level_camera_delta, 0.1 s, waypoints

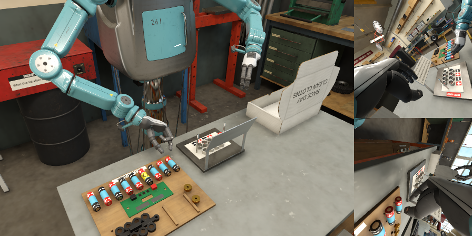R -39 635 749, 40 57 -72, 82 13 56, 12, tips 15 28 125, 15 65 126, 6 44 74. L 269 473 939, -10 92 -37, 23 39 89, 30, tips 15 -24 124, 24 -69 125, 6 -69 125. Base. Camera 1557, 0 55 83, 100 0 0

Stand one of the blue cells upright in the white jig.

R504532490500501499501t500500500i500500500m500500500 L500500501499499500499t500500499i500500500m500501500 B500500500
